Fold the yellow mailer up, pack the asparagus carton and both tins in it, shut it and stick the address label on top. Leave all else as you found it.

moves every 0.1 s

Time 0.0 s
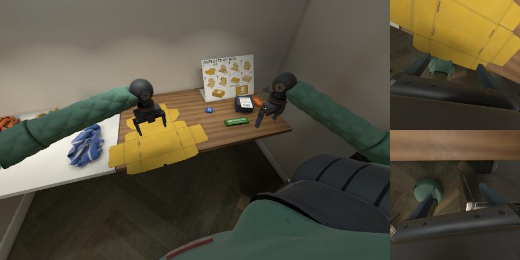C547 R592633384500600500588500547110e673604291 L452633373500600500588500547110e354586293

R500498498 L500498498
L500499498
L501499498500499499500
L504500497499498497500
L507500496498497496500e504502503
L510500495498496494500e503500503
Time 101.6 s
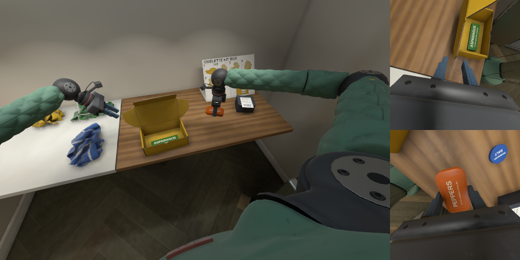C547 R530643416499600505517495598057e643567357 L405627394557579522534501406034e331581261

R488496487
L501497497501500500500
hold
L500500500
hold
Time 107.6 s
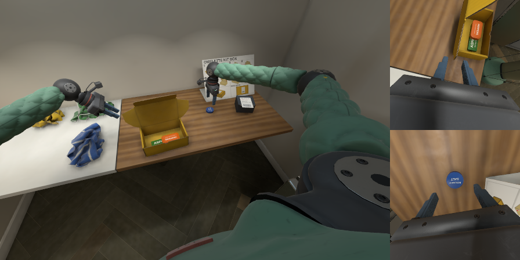C547 R531655463500600500467500594085e619574373 L406627394557579523534502406034e331582261

hold
hold
hold
hold
R499519498
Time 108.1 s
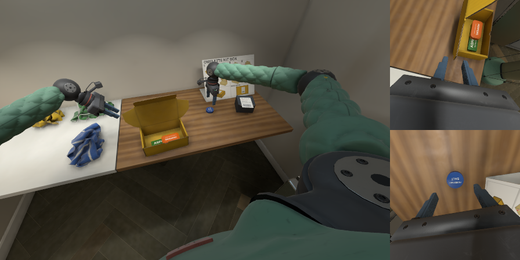C547 R531655462500600500467500594085e619574373 L406627394557579523534502406034e331582261

R500539498501500499496
R500547498
R500539499500500500492
R500526499e483513505
R500515498501500500497
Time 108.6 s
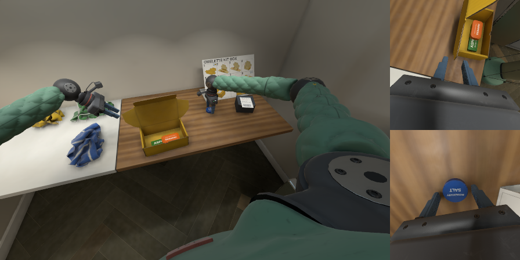C547 R531676462500600500467500594071e615581373 L406627394557579522534502406034e331582261

R499504498501500500500
hold
hold
R500499499500500500492
hold
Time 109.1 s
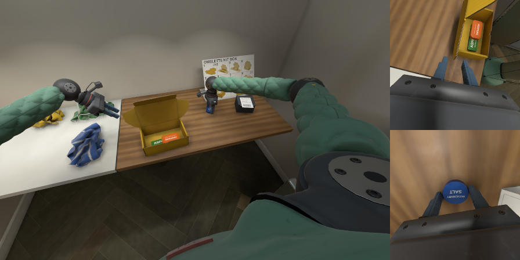C547 R531677462500600500467500594063e615582374 L406627394557579523534502406034e331582261

R500498499500500500492
hold
R500497498500500500492
hold
R500497499500500500492
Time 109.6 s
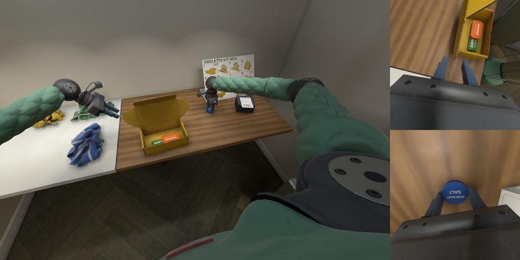C547 R531677462500600500467500594056e615582374 L406627394557579523534502406034e331582261

R499491499
R499483499
R500468499
R500456498
R499448498
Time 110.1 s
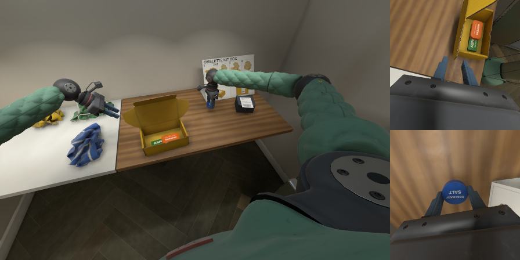C547 R531663462500600500466500594056e618578373 L406627394557579523534502406034e331582261

R500449498e497485505
R499450499e496484505
R499452499e495486505
R500469499
hold
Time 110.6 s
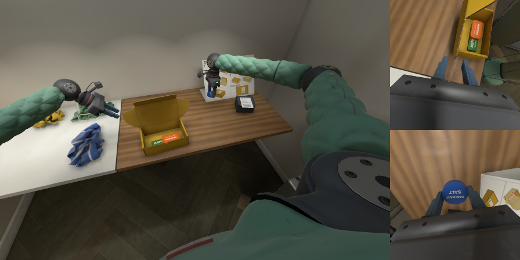C547 R531643462500600500467500594056e621569373 L406627394557579523534502406034e331582261

hold
hold
hold
hold
R500496497
hold
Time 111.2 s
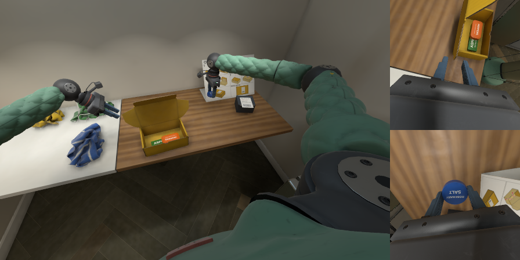C547 R531643462500600500467500594056e621569373 L406627394557579523534502406034e331582261

hold
hold
R487498475501500500500
R474498451
R469498440501500500500
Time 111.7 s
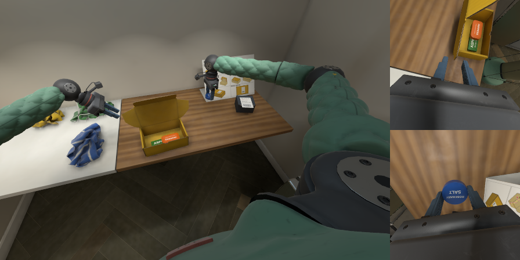C547 R526643452500600501466499594056e624570371 L406627394557579522534502406034e331582261

R470497440e499503500
R469498440500500501500e496503502
R468498441e492505504
R469500441500500500500e490507505
R469499442e488508506
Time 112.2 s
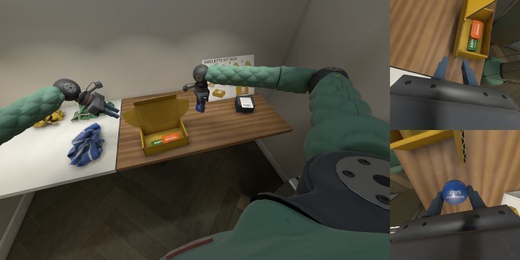C547 R510642423500600502467498594056e625570370 L406627394557579523534502406034e331582262

R468499442500500500500e485508508
R465498444501500501500e478508511
R458498450
R449498458
R443499469500500500500
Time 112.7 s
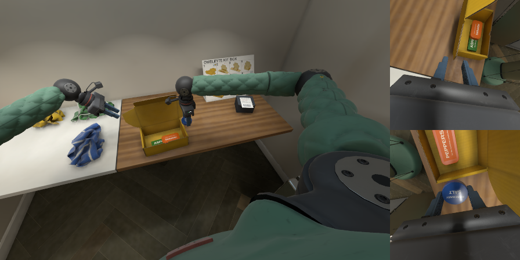C547 R489643396499600504467496594056e614575376 L406627394557579523534502406034e331582262

R439499477e439513523
R437498480501500500500
R436499480
R439504480501500501500
R446511481e442515509
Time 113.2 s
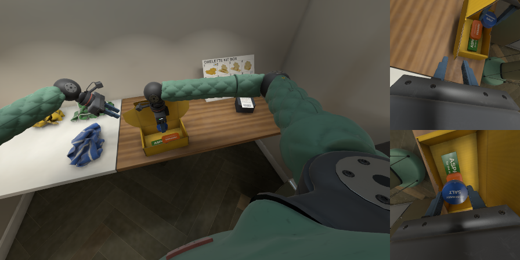C547 R457644386499600504467496594056e584581385 L406627394557579522534502406034e332582261

R464528487501500501500e458518503
R484543494
R497553498
R502551500
R502537499
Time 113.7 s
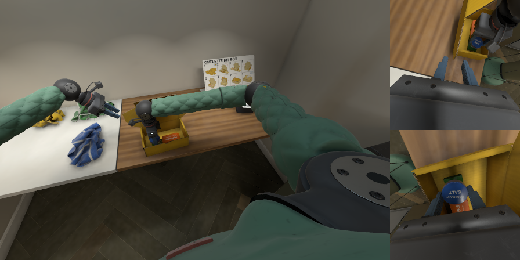C547 R447665383499600505467495594056e574592384 L406627394557579523534502406034e332582262

R501521499501500500513
R500508499
hold
hold
R501496499
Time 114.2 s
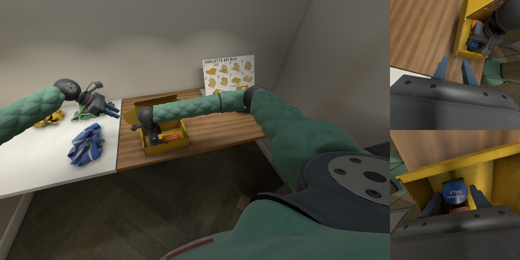C547 R447671383499600506467494594069e573595384 L406627394557579523534502406034e332582262

R501488499
R501476500e497489504
R502458500500500501503e499481506
R506446501499500502497e507477506
R525454506498499505500
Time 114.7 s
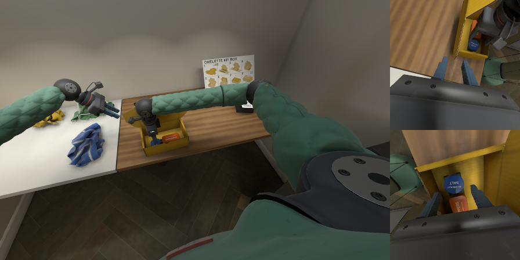C547 R448656383497600505467494594072e576587385 L406627394557579523534502406034e332582261

R546469513496499508500
R560482517495500510495
R562486519495500511500
R561488518495499512495e569488475
R561488519495500512500
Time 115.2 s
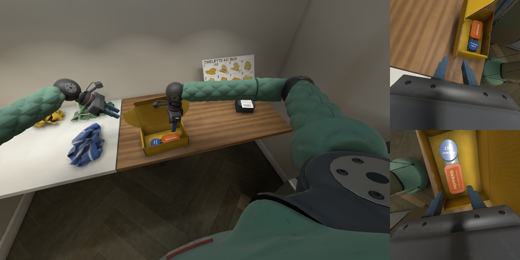C547 R475645391480598498467495594056e611581376 L406627394557579523534502406034e331582261

R560487518495500511495
R557486518495499511500
R555484521495499512495
R549482526494500513500
R524478537494500513493
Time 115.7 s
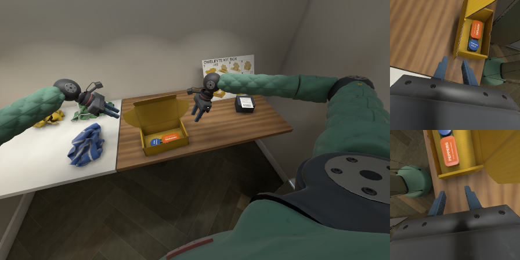C547 R504638403459591489467497594046e642572358 L405627395557579523534502406034e331582262

R498473549494500514500e489502509
R477472553495499513495e470509523
R472474550495499511500e464511526
R480483529497500507500e472510519
R493492509
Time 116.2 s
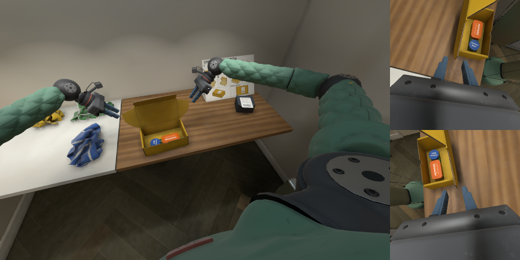C547 R498627427442579480466499594034e634574363 L405627394557579522534502406034e332582261

hold
hold
hold
hold
R497500501
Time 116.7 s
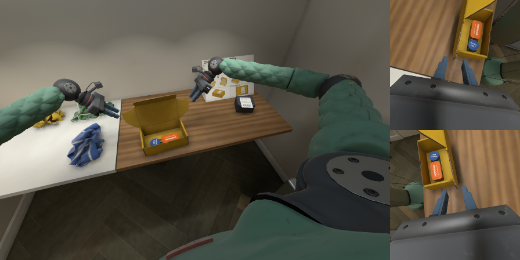C547 R498626427441579481467498594034e634574364 L405627394557579523534502406034e331582262

R497500501
hold
R500498498
hold
hold
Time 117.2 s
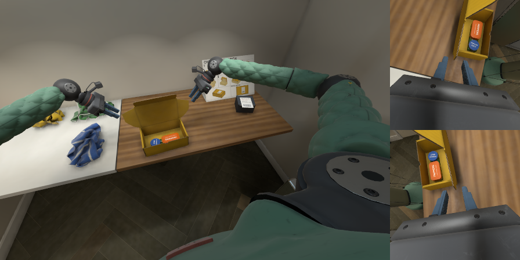C547 R498627427441579481467498594034e634574364 L406627394557579523534502406034e331582261

R491510495501499500495 L508510501500500500496
R483521492501499500482 L517521504500500500482
R481524491 L519524505
R485518493500500500484 L514519505500500500468
R491510495 L508510502
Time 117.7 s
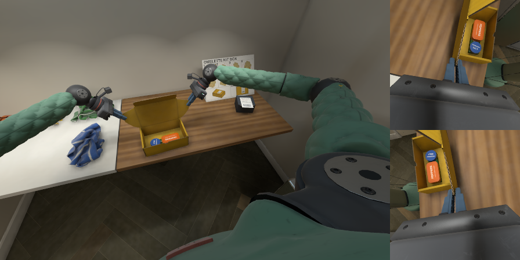C547 R491635425441579481466498594002e630578366 L412635397557579522534502406003e335586265

R496504494500502500500 L505503497500498500500
R497504489500513500500 L508504493500486500500e498500497
R497504484499525500500 L510504490500474500500e492496488
R496504481499532501500 L513504488500468499500e491495486
R495504481499532501500 L514504488500469499500e497506491
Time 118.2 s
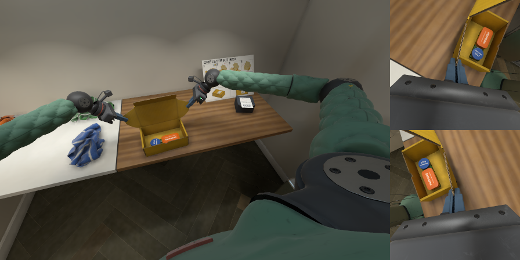C547 R492636422438578500497497600002e637576362 L414636394548578540562503421002e330584259

R494505482500530501500 L515505490500471499500e504527492
R493505483500528501500e501516496 L515505491501471499500e511542494
R492506483501527501500e496530495 L515505492502472499500e514539499
R491506484501527502500e492531498 L516506493502473499500
R490506484501529503500 L517506494503472499500
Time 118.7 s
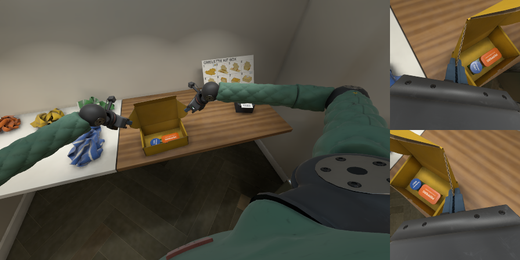C547 R490636415443576532544495590002e640582358 L419636390523576561591505459002e332599255

R489507484502530504500 L518507494504470498500
R489507483503531505500 L518507494506469498500
R488508483504532506500 L518508494508468498500
R489509484506530508500 L517509494510470497500
R490510484509528510500 L517511493514472498500e536541513
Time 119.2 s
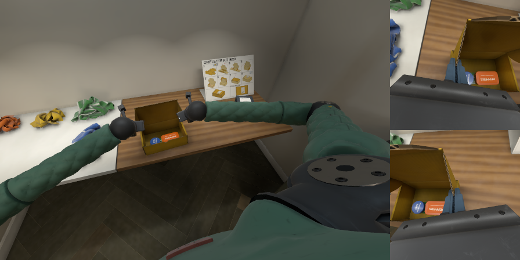C547 R485639407466565568588497547002e629601359 L428639386482565574598503521002e346619260

R493514484514522512500 L515514492518478500500e531538504
R497518484521513513500e487539486 L510518489524487503500e521535489
R502522484526505511500e499532480 L506522486527496508500e511531476
R506523486529497508500e508523478 L502523484528503512500e502522471
R507521489527494505500e510516480 L500521486524506514520e498514474
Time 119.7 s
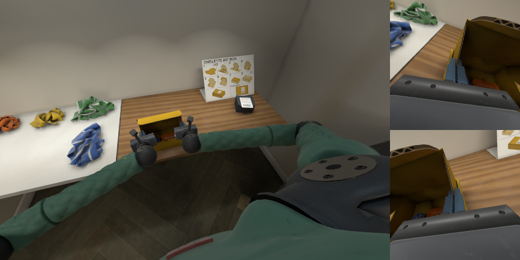C547 R484649399471526592596504529002e625619351 L433648381464527589592496538002e355635252

R505512493517496502500 L499513491514504509500e499506486
Le501502497
L499499500501500501500
L501498494500500500504
L506493478
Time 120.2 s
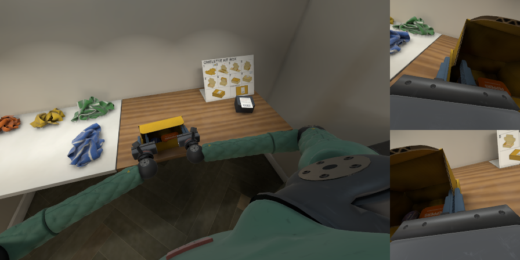C547 R486652398467513594594500533002e627621348 L433652379466513593594499534026e354637248

L508487465497502502505e490496488
L500480466488510510500e470471490
L488476476479517517505e457452490
L478473484473522521500e457450483
L478474490471524521504e466459483
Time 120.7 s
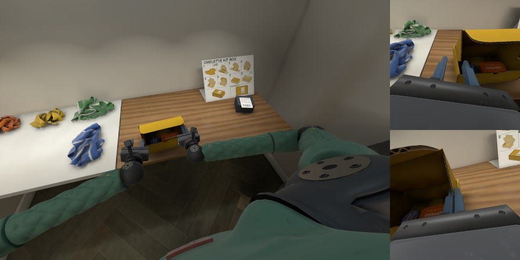C547 R486652398467513594594500533002e627621348 L431643366481531593596525512036e340623241

L484472496470525522500e477465496
L494470502470525523505e490473515
L504466510470525523500e504481537
L512466515469525523505e518490555
L520467517469525522500e525484570
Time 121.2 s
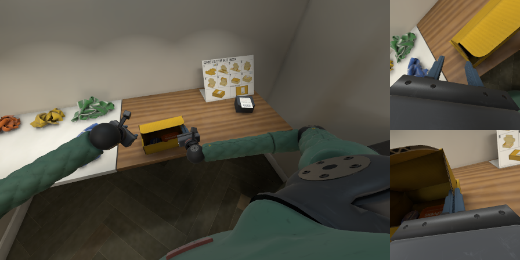C547 R486652399467513594594500533002e628621348 L429628369496572569571551451050e337611251

L525470517471524522500e526466578
L535481516477519518500
L545494515484512512504
L551503513489508508500
L551504512491507507500
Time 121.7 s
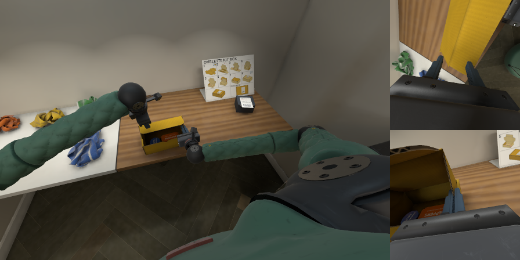C547 R486652398467513594594500533002e627621347 L449621377490591540537541416054e353599285

L534504507494505505500
hold
L499499498
hold
hold
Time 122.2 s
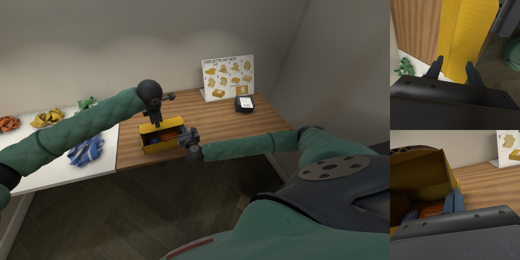C547 R485652398467513594594500533002e627621347 L457623379487593535531538413054e360598293

hold
L501498499
R502498498 L501497499
hold
hold
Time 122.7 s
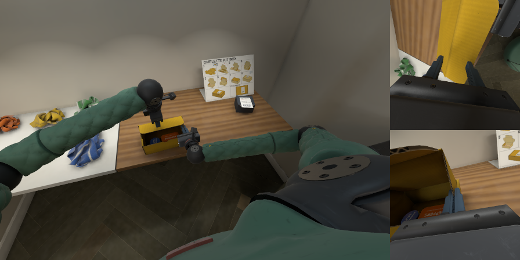C547 R486652398467512594594500533002e627620347 L457622379487593535531538413054e361597293

hold
L498507501
L497515504501501500500
L496519505
L497518505502501500500
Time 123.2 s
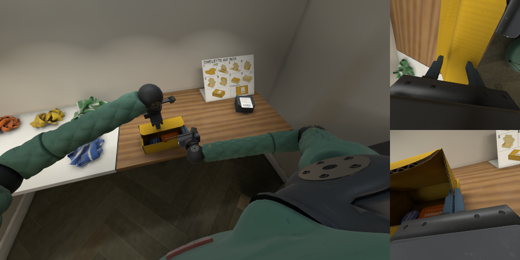C547 R486652398467513594594500533002e627621347 L456628381487592536530538413055e361600292

L497519504
L497519505
L496517509
L495515511500500501494
L495512512503500501500
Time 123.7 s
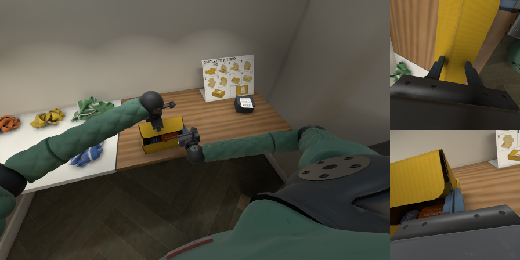C547 R486652398468513594595500532002e627621347 L455637386487592537530539413049e361603291

L495509511506500502484
L495507509508500503500
L496507506508500503490
L496503508509500503490
L497502507508500502490
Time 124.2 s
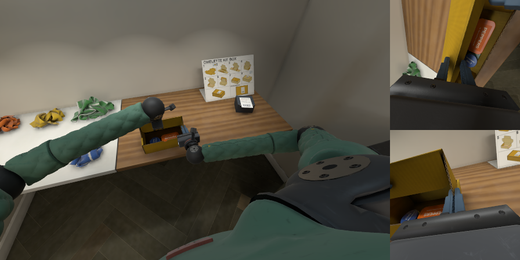C547 R486652398468512594595500532002e627621347 L453638391482584551527554420021e361604290

L497501505505500501490
L498502502501500500490
L499502499
R499497498500498501520 L500504497499499500504
hold
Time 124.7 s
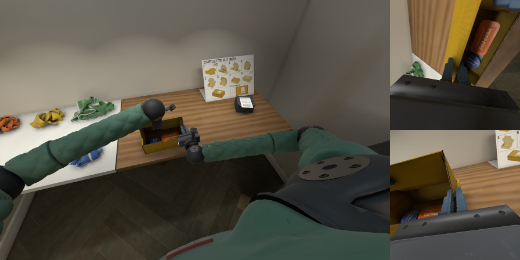C547 R486652398468512594594500533019e627621347 L453639392481583553526556422016e360604289

hold
L499500499500500499500
R501498496500500500504
R507496479 L500504496504500501500
R515494464 L501508493509500503500e499506495
